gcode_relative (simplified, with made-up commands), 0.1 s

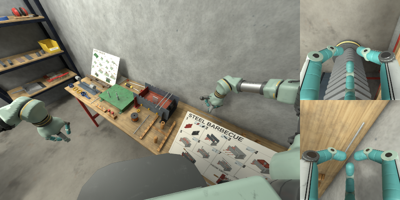R 501 -512 954, 13 -12 -98, 71 -68 17, 18, tips 0 -17 133, 15 9 133, -15 9 132. L 420 393 987, 0 0 -100, 97 -24 0, 32, tips 0 24 146, 20 -12 146, -21 -12 147. Base. Camera 105 -13 1523, 69 -11 -72, -16 -99 0

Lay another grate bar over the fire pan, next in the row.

T1 G91 G1 X1.1 Y-8.3 Z-16.7 A0.0 B0.0 C0.0 S22.2
T2 G91 G1 X0.0 Y0.0 Z0.0 A0.0 B0.0 C0.0 S32.2
